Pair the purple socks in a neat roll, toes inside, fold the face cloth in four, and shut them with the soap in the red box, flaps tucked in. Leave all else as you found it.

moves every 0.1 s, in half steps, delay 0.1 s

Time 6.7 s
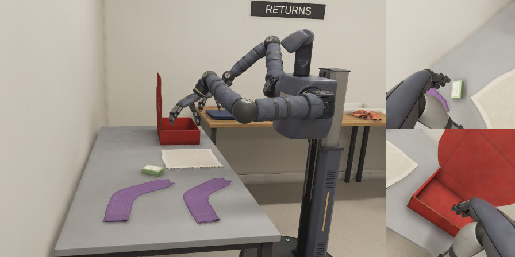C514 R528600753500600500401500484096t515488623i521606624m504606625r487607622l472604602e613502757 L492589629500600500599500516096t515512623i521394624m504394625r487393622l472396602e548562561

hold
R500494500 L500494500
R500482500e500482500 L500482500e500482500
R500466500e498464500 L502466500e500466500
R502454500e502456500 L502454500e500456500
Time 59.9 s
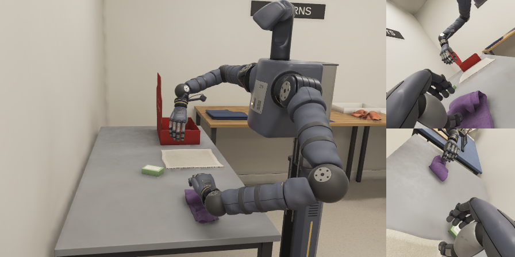C514 R489607628500600500490500401040t515519624i521574625m504575626r487575621l472576610e543541706 L511628527485572568516569430039t515480624i521426625m504427625r488426621l472425609e583582446

L499466508473500494500
L495476514467500493500
L495482516467500493500
L495484518467500493500
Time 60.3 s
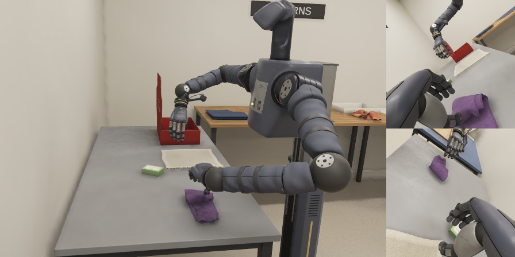C514 R489607628500600500490500401040t515519624i521574625m504575626r487575621l472576610e543541706 L511622529489585551518552417038t515480624i521427625m504427625r488426621l472425609e581573441

L496490524467500493500
L493496533467500493500
L491502539467500493500
L489506541467500493500
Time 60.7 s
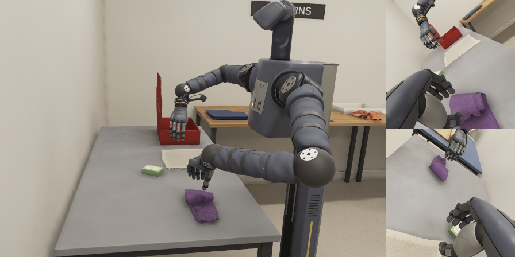C514 R489607628500600500490500401040t515519624i521574625m504575626r487575621l472576610e543541706 L510621534494596528520529406038t515480624i521427625m504427625r488426621l472425609e571570440

L491506539467500493500
L491506539467498493500
L491508539467498493500
L491506537469500492500e420516551
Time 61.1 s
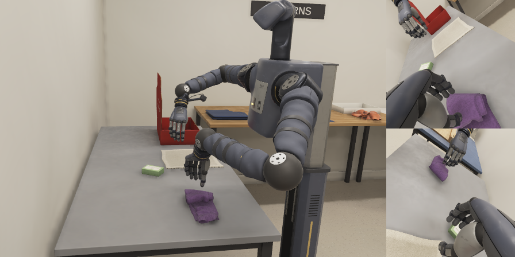C514 R489607628500600500490500401040t515519624i521574625m504575626r487575621l472576610e543541706 L508622542499600503521503402038t515480624i521427625m504427625r488426621l472425609e555576447

L494502523482500495500
hold
hold
L502500498500500500500
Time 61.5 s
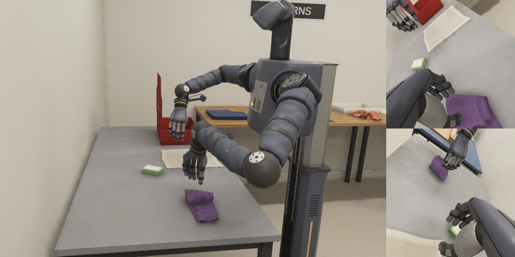C514 R489607628500600500490500401040t515519624i521574625m504575626r487575621l472576610e543541706 L507623545502600492521491403038t515480624i521427625m504427625r488426621l472425609e544578454

hold
hold
L497510512488510501500
L494518521478518500500
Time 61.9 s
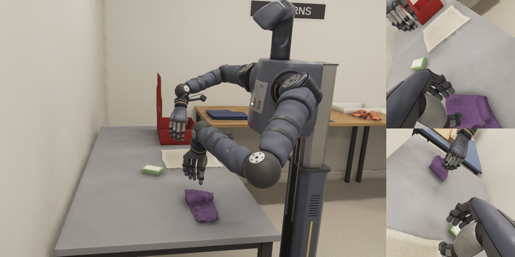C514 R489607628500600500490500401040t515519624i521574625m504575626r487575621l472576610e543541706 L507624545502599490521490403038t515480624i521427625m504427625r488426621l472425609e544578454

L492522525474522498500
L494522523474522498500
L496522522474522498500
L496524520476522498500
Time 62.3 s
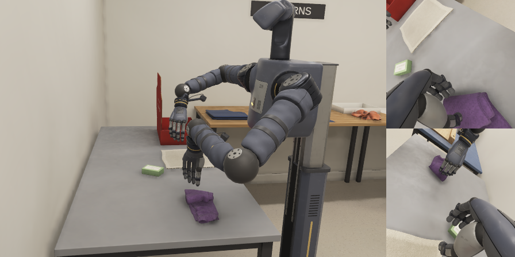C514 R489607628500600500490500401040t515519624i521574625m504575626r487575621l472576610e543541706 L506628550500596470504470405038t515480624i521427625m504427625r488426621l472425609e532579465

L497530514482516497500
L499536510490508499500
L498542506496504500500
L500542502
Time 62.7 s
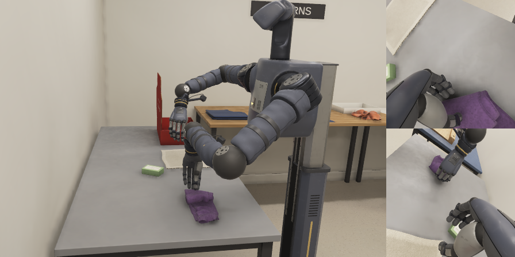C514 R489607628500600500490500401040t515519624i521574625m504575626r487575621l472576610e543541706 L505635553498591459494459409038t515480624i521427625m504427625r488426621l472425609e525581475

L502526500
hold
hold
Li500498501
hold
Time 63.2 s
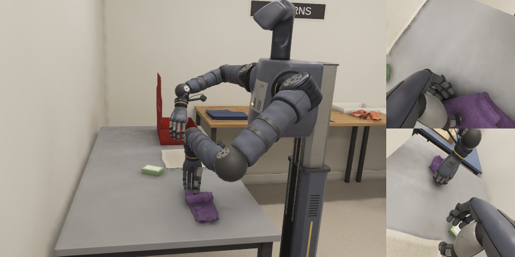C514 R489607628500600500490500401040t515519624i521574625m504575626r487575621l472576610e543541706 L505640553497591459494459409037t515480624i521429625m504428625r488426621l472425609e526583476

Lt500499500i500497501
L500504496t500495500i500502501m500504500r500504500l500504500
L500504494i500504500m500505500l500505500
L499506490t500495500i500505500m500505500r500504500l500505500
L499506490t500495500i500506500m500505500r500504500l500505500
L501504492t500495500m500505500r500504500l500505500
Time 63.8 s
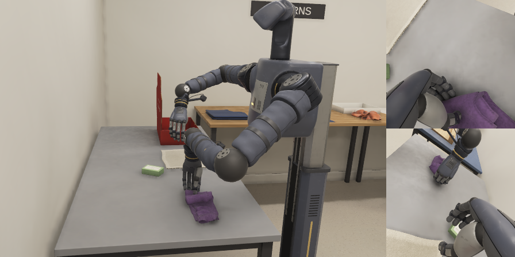C514 R489607628500600500490500401040t515519624i521574625m504575626r487575621l472576610e543541706 L505640552497591459494459409028t515476624i521433625m504432625r488430621l472429609e527583475

L501504492t500495500i500504500m500505500r500504500l500505500
L499504492t500495500i500505500m500505500r500504500l500505500
L499504492t500495500i500505500m500505500r500504500l500505500
L501504490t500495500i500505500m500505500r500504500l500505500
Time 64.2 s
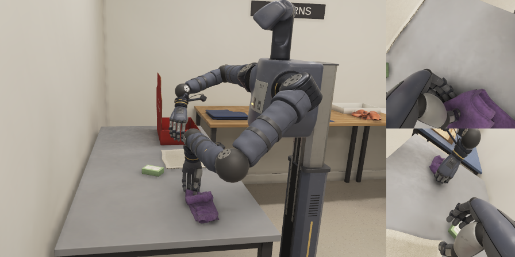C514 R489607628500600500490500401040t515519624i521574625m504575626r487575621l472576610e543541706 L505641551497591459494459409018t515471625i521439625m504438625r488435621l472435609e527583474

L501506490t500494500i500506500m500506500r500504500l500505500
L501506490t500493499i500506499m500506499r500504500l501506500
L501506490t500498499i500507499m500507499r500505500l501506500
L499508490t500498499i500507499m500507499r500505500l500506500
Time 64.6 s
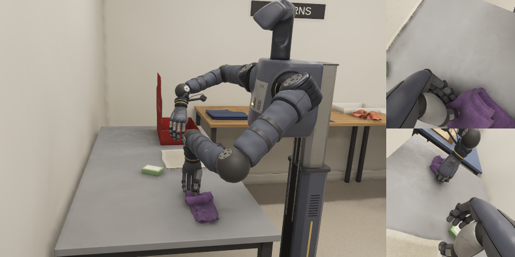C514 R489607628500600500490500401040t515519624i521574625m504575626r487575621l472576610e543541706 L505641550497591459494459409013t515470625i521443626m504442626r488439621l472441609e528583473

L499508490i500507499m500507499r500505500l500505500
L501506492i500507498m500507499r500505500l500505500
L502504494t500494499i500504499m500503499r500506500
Lt502477494i499510497m501506497r500507500
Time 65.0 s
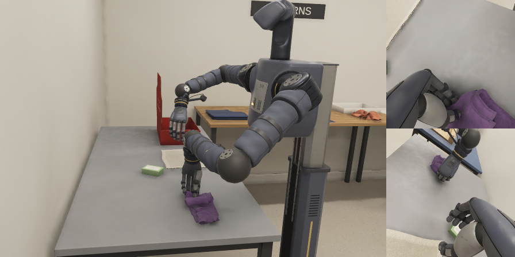C514 R489607628500600500490500401040t515519624i521574625m504575626r487575621l472576610e543541706 L504641549497591459494459409010t515473625i521448626m504447626r488445621l472448609e528582472

L502500496t504462485i498517492m501510494
L502498496504498500500t506454477i497523488m502513493
L503492492516498499500t506456477
L505486488530498498500i497525487
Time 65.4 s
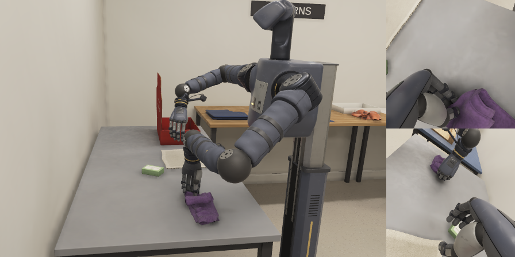C514 R489607628500600500490500401040t515519624i521574625m504575626r487575621l472576610e543541706 L505641548497591460494460409004t515468625i521449626m502450626r487452622l472451609e529582472

L507480485536498499500t506457477m504513493
L507476485538498499500i496526486
L507474487538498497500m504514493
L505474488538496497500t506458478i496527486
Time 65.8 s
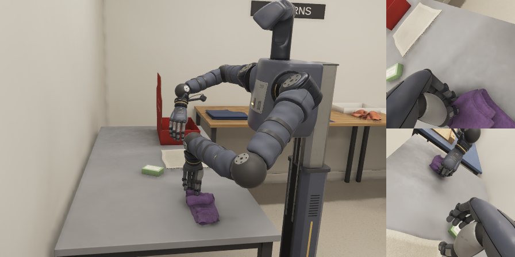C514 R489607628500600500490500401040t515519624i521574625m504575626r487575621l472576610e543541706 L506637546498599483495483402002t515466624i522448626m501450626r488452622l472451609e538581461

L505476486538496499500
L507478485538498499500
L507478481536496499500t505458478
L506480475534494499500m503516491
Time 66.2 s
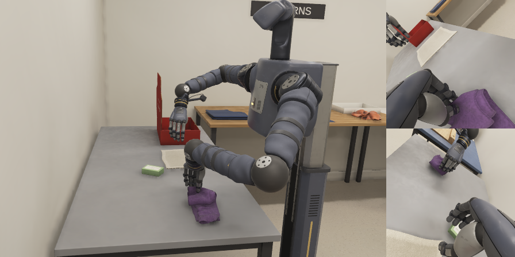C514 R489607628500600500490500401040t515519624i521574625m504575626r487575621l472576610e543541706 L507631545500599512497512401002t515465624i522447627m502449627r487452622l472451609e550580452

L507482467534490499500
L509482459534486501500
L510486453534486501500i496529485
L512494451534486501500
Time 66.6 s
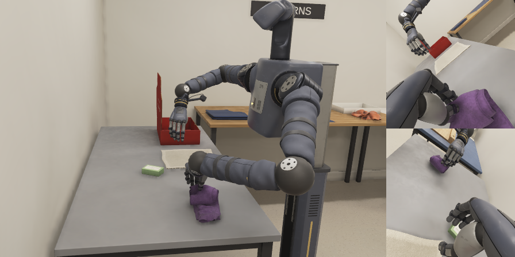C514 R489607628500600500490500401040t515519624i521574625m504575626r487575621l472576610e543541706 L508627540499594534503534406002t516464624i522446627m504448628r487452622l472451609e564578445

L512504451534486503500
L512514449533486505500
L514524449533486505500
L514530451531488506500
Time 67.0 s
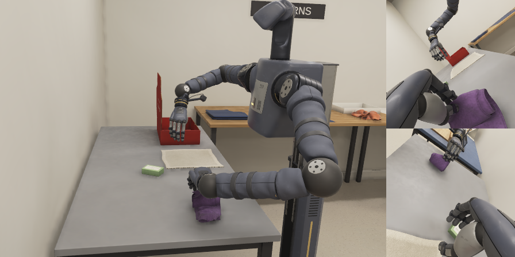C514 R489607628500600500490500401040t515519624i521574625m504575626r487575621l472576610e543541706 L511627528491580559512559420002t515463624i522446627m504447628r487452622l472451609e579577443

L511534459518492503500
L507534467e519524516
L505522482502500500500
hold
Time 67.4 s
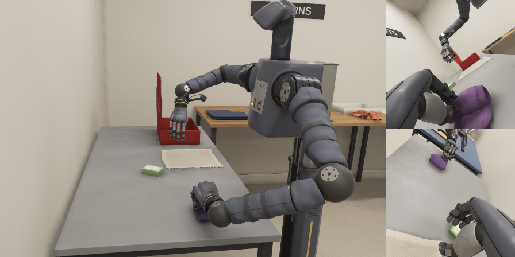C514 R489607628500600500490500401040t515519624i521574625m504575626r487575621l472576610e543541706 L513633519485571569515571431001t515463624i522446627m504447628r487452622l472451609e587582446

hold
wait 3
Lt505461479
L500498500t504469485i497522490m500512492r500497500l499496501
L500496500t501492496i499501498m499496496r499485501l498486501
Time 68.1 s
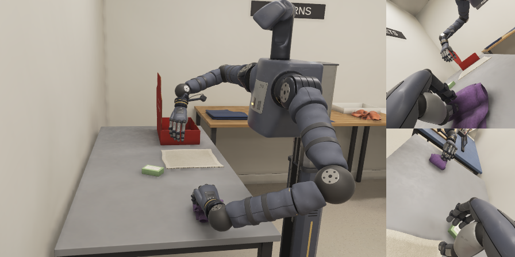C514 R489607628500600500490500401040t515519624i521574625m504575626r487575621l472576610e543541706 L513634518485571569515571431001t515463624i522446627m504447628r487452622l472451609e587583447

L500494500t500513501i499485500m500484498r499475501l499478501
L500494500t500518501i499482499m501483498r500482500l501478499
L502492494t500520501i499482498m501484499r501492498l502487499
L507478467t500510500i500492498m501493499r501496499l501494499e517486491
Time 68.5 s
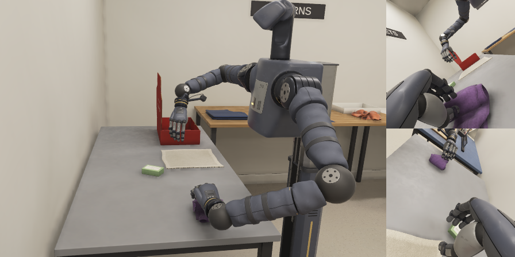C514 R489607628500600500490500401040t515519624i521574625m504575626r487575621l472576610e543541706 L513633518485571569515571431015t515467624i521438627m503437626r486433623l471434611e587583446

L512462445498500500500t500502500i500498500m500498500e529474486
L511454459490500499500r500497500e525464482
L503456490480500496500
L499466508473500492500i500501500
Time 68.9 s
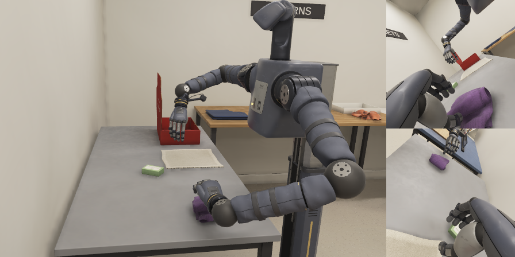C514 R489607628500600500490500401040t515519624i521574625m504575626r487575621l472576610e543541706 L515627510485572568516570430039t515481624i521426625m504426625r487427622l472424610e592577443

L497474514469500492500
L495480516467500493500
L495486518467500493500
L494492527467500493500
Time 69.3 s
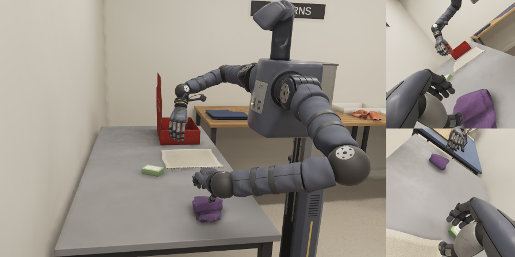C514 R489607628500600500490500401040t515519624i521574625m504575626r487575621l472576610e543541706 L515621512490587548519549415038t515480624i521427626m504426625r487426622l472424610e589567438

L493498535467500493500
L491504539469500492500
L491508539467500493500
L491508539467500493500
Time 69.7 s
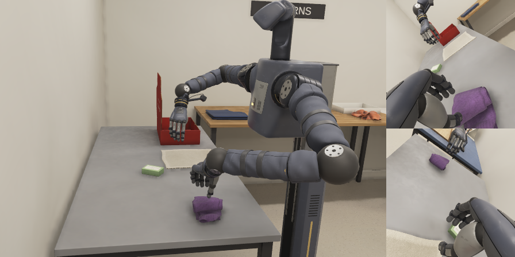C514 R489607628500600500490500401040t515519624i521574625m504575626r487575621l472576610e543541706 L514620517494596528520528406038t515480624i521427626m504426625r487426622l472424610e582568438

L491508539467500493500
L491510541467500493500
L491510539469498494500
L494504523480498498500
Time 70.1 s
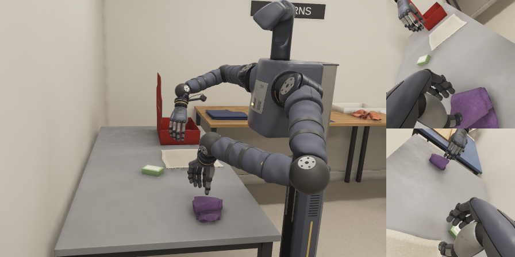C514 R489607628500600500490500401040t515519624i521574625m504575626r487575621l472576610e543541706 L512622525500600503521503402038t515480624i521427626m504426625r487426622l472424610e568577444

L498500506
hold
hold
L500500500
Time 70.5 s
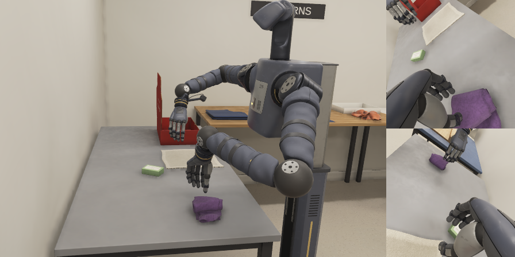C514 R489607628500600500490500401040t515519624i521574625m504575626r487575621l472576610e543541706 L511623529502600491522491403038t515480624i521427626m504426625r487426622l472424610e562580448

hold
L500504506494504498500
L505512514484512497500
L505516518476516498500
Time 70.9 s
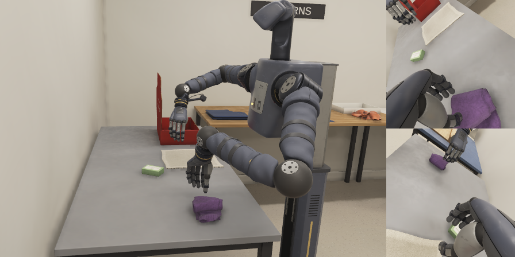C514 R489607628500600500490500401040t515519624i521574625m504575626r487575621l472576610e543541706 L511624529502599489520489403038t515480624i521427626m504426625r487426622l472424610e561581448

L506516520474518498500
L506516522474518498500
L506516520474516498500
L507516517474516498500
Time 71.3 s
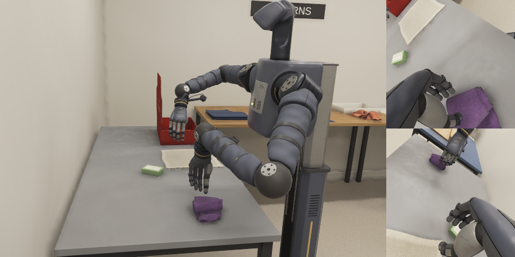C514 R489607628500600500490500401040t515519624i521574625m504575626r487575621l472576610e543541706 L512627532501596470507471405038t515480624i521427626m504426625r487426622l472424610e550585456

L505518518474518498500
L505522514480514500500
L505530510488508499500
L502538506
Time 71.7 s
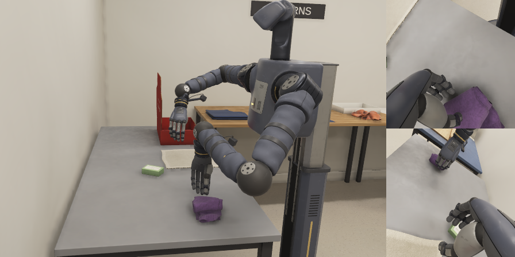C514 R489607628500600500490500401040t515519624i521574625m504575626r487575621l472576610e543541706 L513631535497588453496453412038t515480624i521427626m504426625r487426622l472424610e541588465

L502540502
L502532500
hold
L500504500
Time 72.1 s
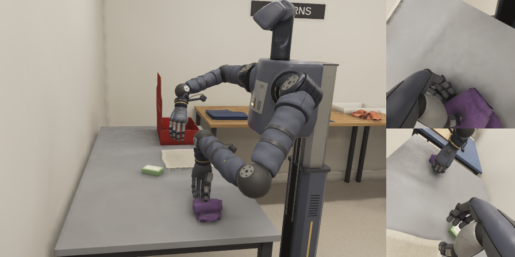C514 R489607628500600500490500401040t515519624i521574625m504575626r487575621l472576610e543541706 L514639536497587451495451413038t515480624i521428625m504427625r487426622l472424610e542591467

hold
Li500498500
Lt500499500i500497500
hold
Lt500494500i500503500m500505500r500505500l500504500
L500504494
L499506492m500505500r500505500l500504500
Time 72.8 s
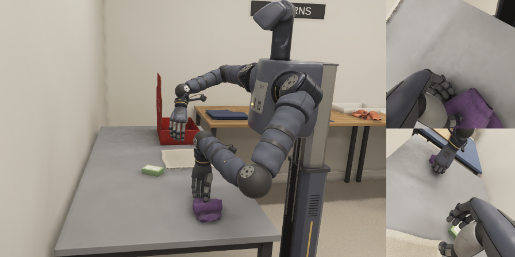C514 R489607628500600500490500401040t515519624i521574625m504575626r487575621l472576610e543541706 L514639536497588452495452413036t515479625i521429625m504428625r487427622l472425610e542591467

L499504492t500495500i500503501m500505500r500505500l501505500
L499504492t500495500i500503501m500505500r500505500l501505500
L499504492t500495500i500503501m500505500r500505500l500505500
L499506492t500494500i500505500m500505500r500505500l500505500
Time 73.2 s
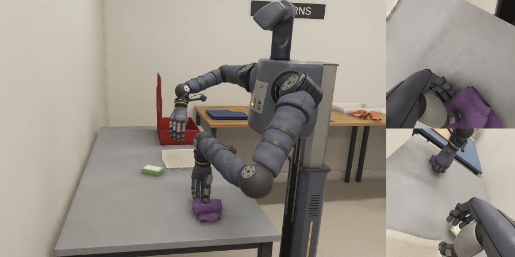C514 R489607628500600500490500401040t515519624i521574625m504575626r487575621l472576610e543541706 L514640535497587452495452413024t515474625i521435625m504435625r487434622l473431610e543590466

L499506490t500493500i500506500m500505500r500505500l500506500
L499506490i500506500m500506500r500505500l500506500
L501508490t500497499i500506500m500506500r500505500l500506500
L501508490i500508499m500506499r500505500l500506500
